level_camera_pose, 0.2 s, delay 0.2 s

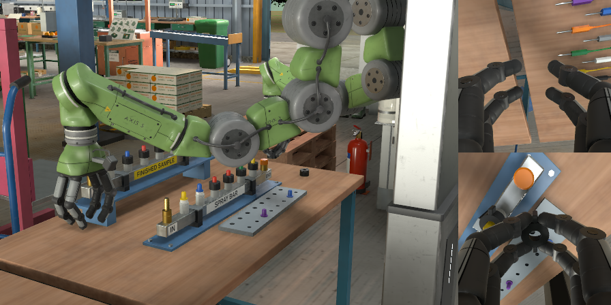R 138 501 1910, 1 100 1, 98 -1 19, 5, tips 19 -10 146, 18 12 146, -18 11 146, -18 -10 145. L -277 429 1136, 0 100 0, -63 0 -77, 28, tips 18 22 147, 18 -22 146, -18 -22 147, -18 22 147. Base. Camera 633, 0 26 97, 100 0 0
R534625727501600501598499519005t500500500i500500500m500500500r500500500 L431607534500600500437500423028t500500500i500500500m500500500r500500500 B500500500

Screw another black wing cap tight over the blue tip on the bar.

R512622708500600500591500541000t499510496i500486494m500486494r500512494 Lt500501500i500501500m500500499r500500499
